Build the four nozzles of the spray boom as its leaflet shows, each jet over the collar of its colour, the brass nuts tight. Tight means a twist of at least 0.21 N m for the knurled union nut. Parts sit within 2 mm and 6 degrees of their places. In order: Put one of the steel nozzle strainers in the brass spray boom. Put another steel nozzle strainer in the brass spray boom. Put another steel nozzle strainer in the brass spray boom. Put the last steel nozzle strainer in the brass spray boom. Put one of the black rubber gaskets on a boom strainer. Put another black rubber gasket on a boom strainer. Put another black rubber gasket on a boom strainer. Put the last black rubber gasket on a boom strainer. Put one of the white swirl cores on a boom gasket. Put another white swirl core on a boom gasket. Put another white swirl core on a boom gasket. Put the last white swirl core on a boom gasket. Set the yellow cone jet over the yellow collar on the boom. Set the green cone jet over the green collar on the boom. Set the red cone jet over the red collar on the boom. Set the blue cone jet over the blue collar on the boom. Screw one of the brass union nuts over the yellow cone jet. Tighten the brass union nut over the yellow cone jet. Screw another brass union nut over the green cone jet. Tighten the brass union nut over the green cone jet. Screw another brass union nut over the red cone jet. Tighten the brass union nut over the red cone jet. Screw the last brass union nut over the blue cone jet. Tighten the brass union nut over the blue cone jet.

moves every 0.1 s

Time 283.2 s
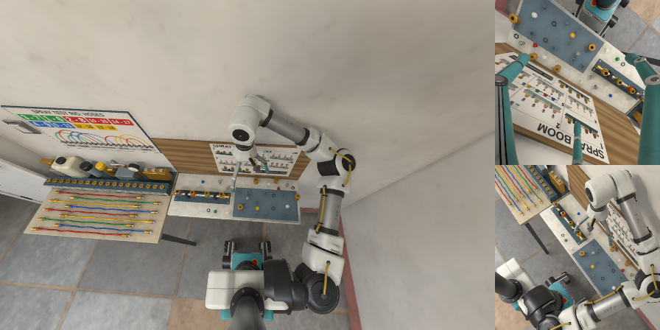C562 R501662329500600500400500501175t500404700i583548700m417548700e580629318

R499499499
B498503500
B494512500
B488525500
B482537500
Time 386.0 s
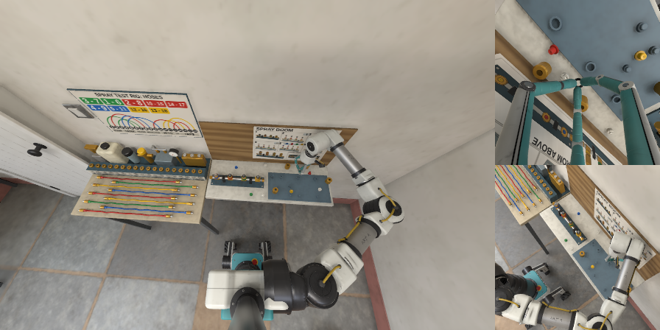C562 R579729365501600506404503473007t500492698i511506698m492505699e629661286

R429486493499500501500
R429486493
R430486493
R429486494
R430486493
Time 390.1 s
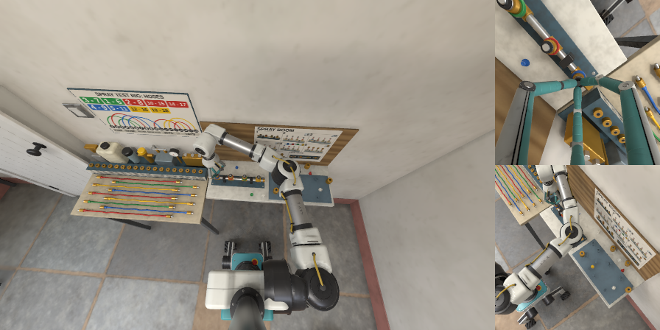C562 R458720355500600503404501472007t500492698i511506698m492505699e542657325

hold
hold
hold
R499501499
R499503499t500514495i481489492m520488490
Rt500508497i486492495m514492494
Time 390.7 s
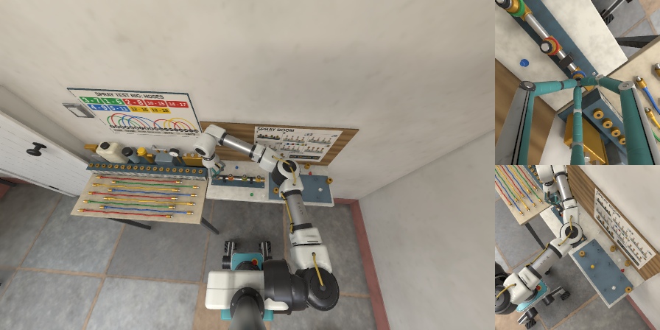C562 R458721355500600503404501472007t500492698i511506698m492505699e542657325

Rt500497500i497499499m501499498
R500500499t500490501i505503501m492504500
Rt500489502i507505501m491506501
Ri507504502m492506502
R499499499m497502501
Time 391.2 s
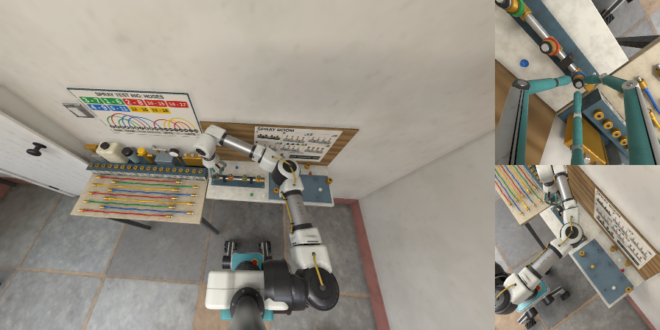C562 R459721355500600503404501472026t500481699i517510700m483510699e542658325

R499495499
R499491499i499500500
R499484499
R501480498t500498500i501501500m498501500
R511479494
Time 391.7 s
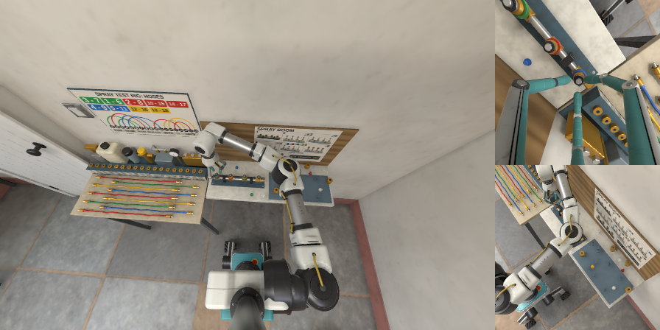C562 R459717355500600503404501472029t500479700i518510700m482510700e542656325

R524481489500499500500
R541488484500497500500
R554496480499496500500
R561505477499496500500
R563512475498496500500
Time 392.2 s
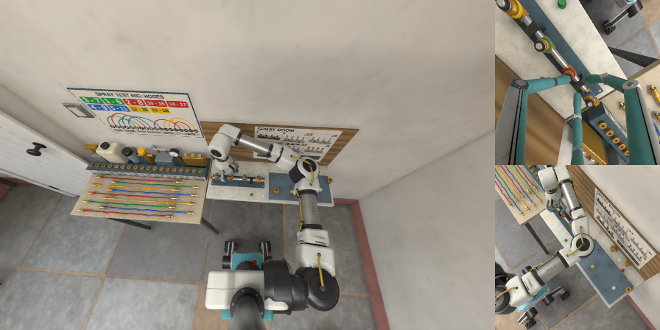C562 R478714348500600503405501468030t500479700i518511700m481511700e561656325

R561517475498495499500
R560521476498495499500
R559524477499495499500
R559526477499495499500
R559526476499495499500
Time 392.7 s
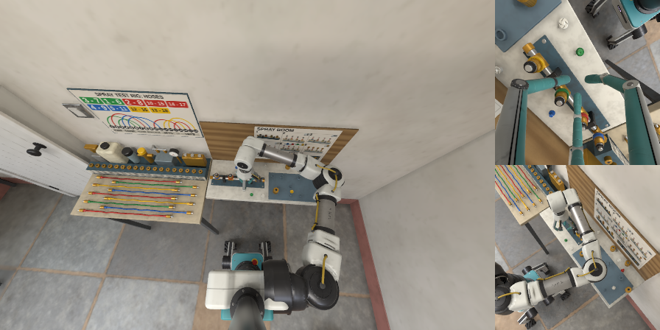C562 R501723339500600502407500462030t500479700i518511700m481511700e587662319

R558526477498495499500
R555525478498496500500
R550524480499496500500
R539523484
R526521489
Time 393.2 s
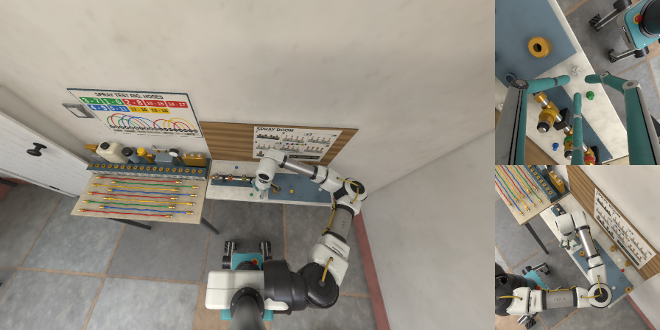C562 R522733331499600501410500456030t500479700i518511700m481511700e608668307

R513514494
R505507497499500499500
hold
hold
hold
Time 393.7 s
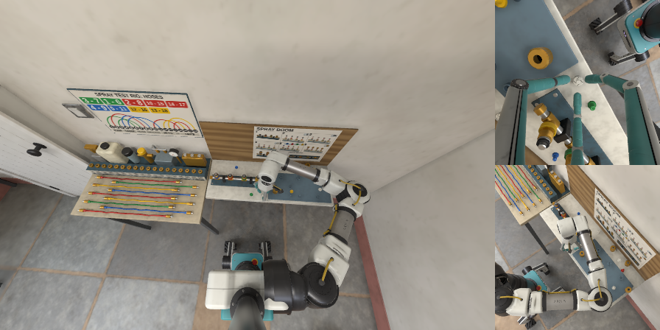C562 R526737329500600500410500456030t500479700i518511700m481511700e611670304

R498505499
R497510498
R497513498
R498511499
R499508499
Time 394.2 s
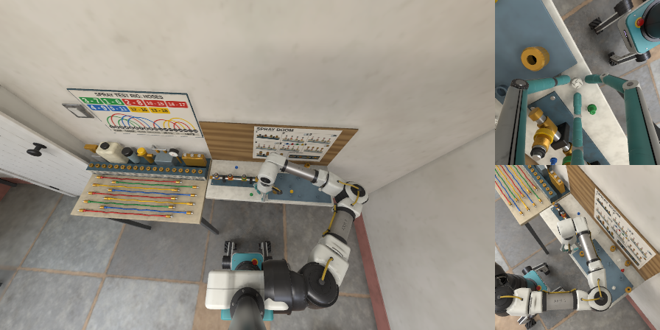C562 R526741329500600499410500456030t500479700i518511700m481511700e610671304

R499506499
hold
hold
hold
Rt500505500i495497500m504498500
hold
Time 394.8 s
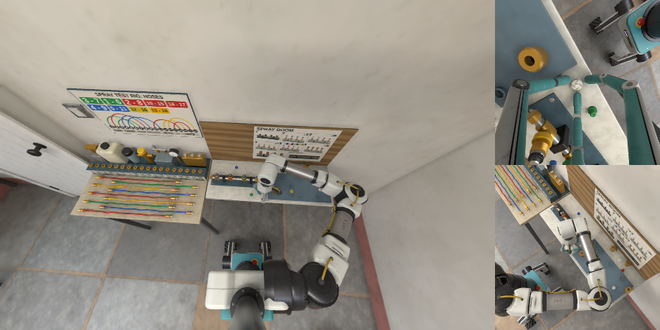C562 R526743329500600499410500456025t500482700i516509700m483510700e610672304

Rt500505500i495497500m504498500
Rt500505500i495497500m504497500
Rt500505500i495497500m504497500
Rt500501500i499499500m501499500
Rt500504498i494496497m506497497
hold
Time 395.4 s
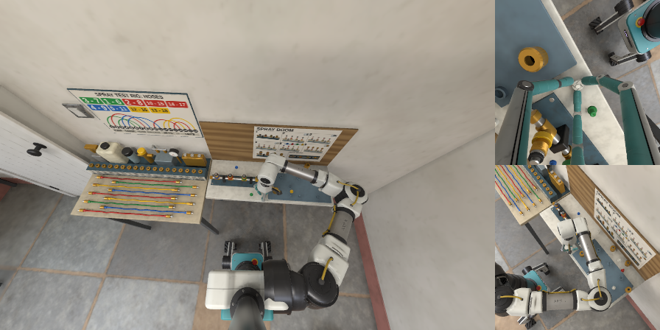C562 R526743329500600499410500456018t500486700i513507700m486508700e610672304

R499496499i494497498
R499490499m505497499
R499480499
R499469499
R498459503e500479504
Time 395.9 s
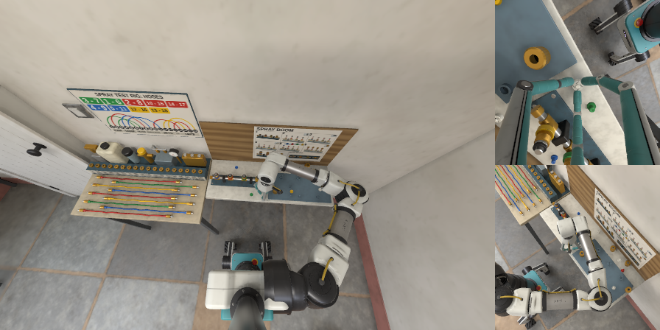C562 R526738329500600500410500456016t500486699i512507700m486508700e610670304

R496450509
R492450519
R488456531
R485467540
R484477544
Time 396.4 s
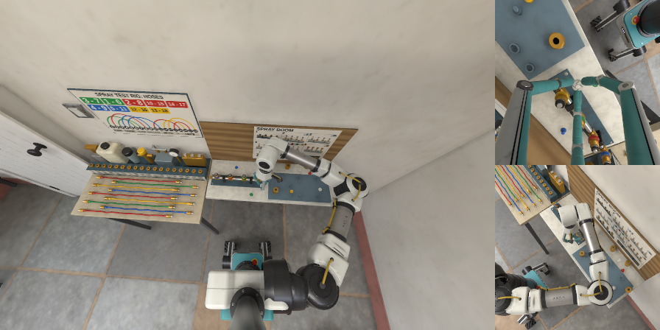C562 R523720338500600499410500456016t500486699i512507700m486508700e605661310

R485488539
R489498529
R493504518
hold
hold
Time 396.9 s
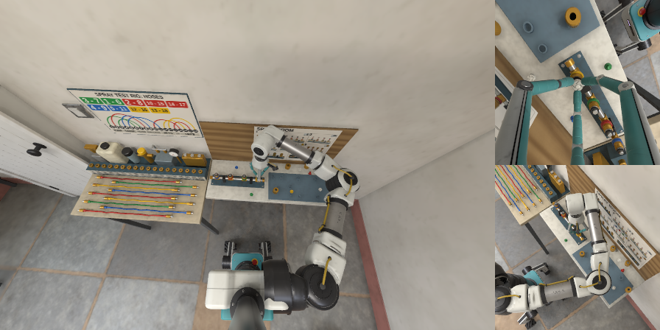C562 R519718350500600499410500456016t500486699i512507700m486508700e598660314

R499500499501500500500
hold
R499499499
hold
R499500499
R499501499
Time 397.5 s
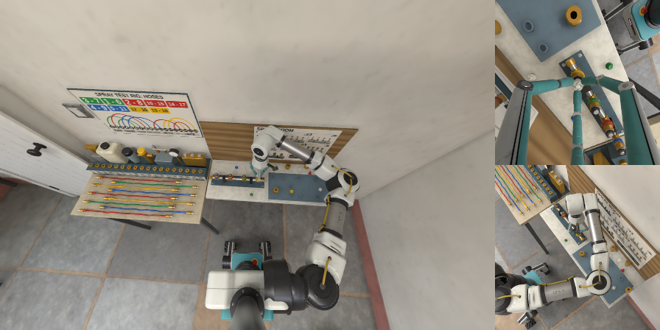C562 R519719350500600500410500456016t500486699i512507700m486508700e598660314

R499503499
R499504499t500503499i495497498m506497498
R499504499
R499504499
R499503499
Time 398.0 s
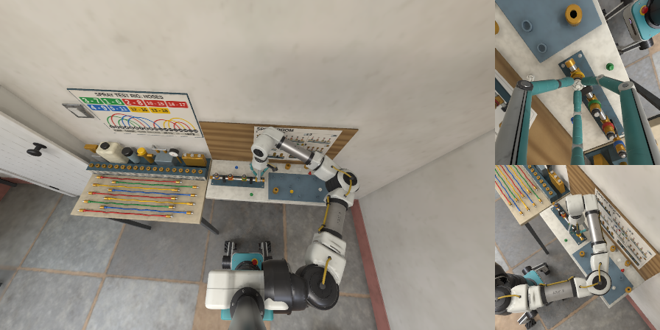C562 R519720350500600500410500456016t500486699i512507699m486508700e598661314

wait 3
Rt500502500i498499499m503499499
Rt500501500i500500501m500500501
Rt500499500i501500500m499500500
Rt500498500i501501500m499501500
Rt500497499i502501499m498501499
Rt500497500i502502500m497501500
Rt500497500i504502500m498501500
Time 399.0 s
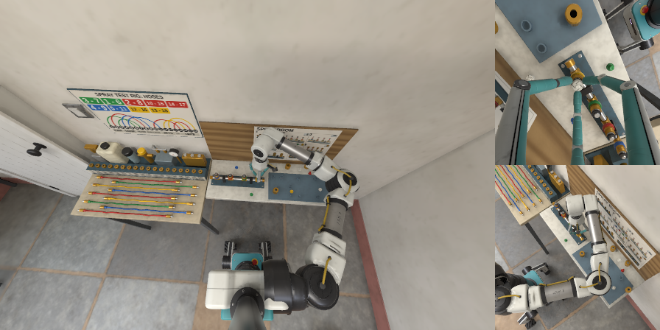C562 R519721350500600500410500456023t500482699i515509699m484509699e598661314

hold
R499496499t500498500m499501500
R499493499
R499487499
R499482499
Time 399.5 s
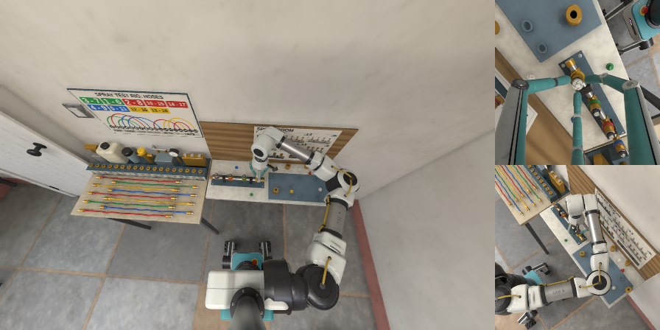C562 R519719350500600500410500456028t500480699i518510700m482510700e598660314

R506481498t500499500i501501500
R518483496
R534491494
R548500493m499500500
R557507491
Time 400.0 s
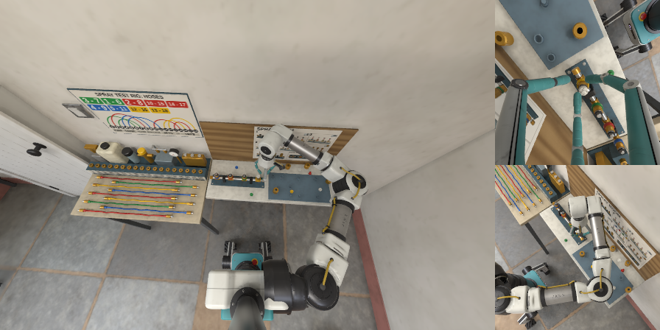C562 R528714349500600500410500456030t500479699i519511700m482510700e606658309

R562511491
R563512490
R563513490
R563513490e541501455
R563513490
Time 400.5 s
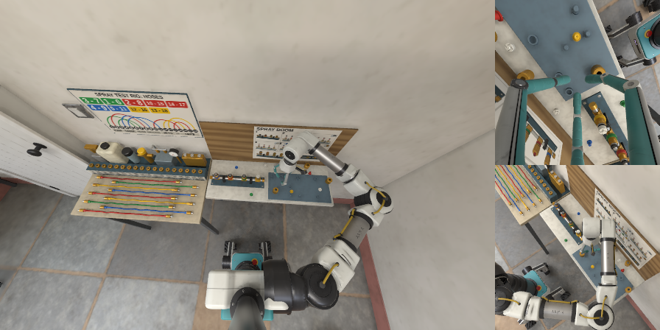C562 R554720346500600500410500456030t500479699i519511700m481510700e624660293

R563513490
R563513490
R563513490
R563513490
R563513490
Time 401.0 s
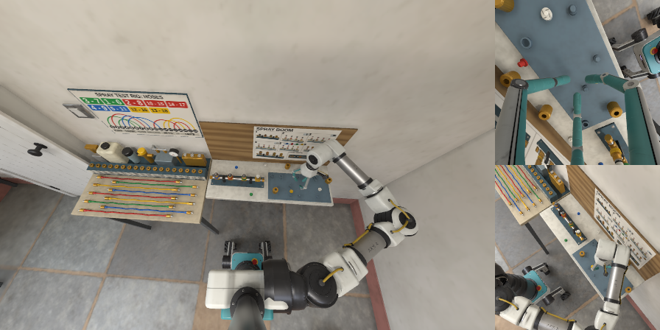C562 R581726343500600500410500456030t500479699i519511700m481510700e637661274

R563513490
R561512491
R557513491
R547513493
R534515494
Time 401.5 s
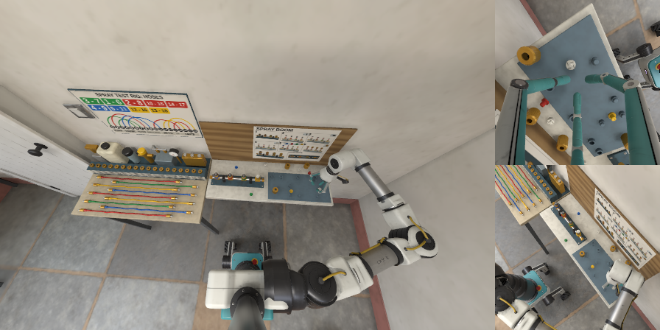C562 R605732339500600500410499456030t500479699i519511700m481510700e643660259

R520513496
R509508498
hold
hold
hold
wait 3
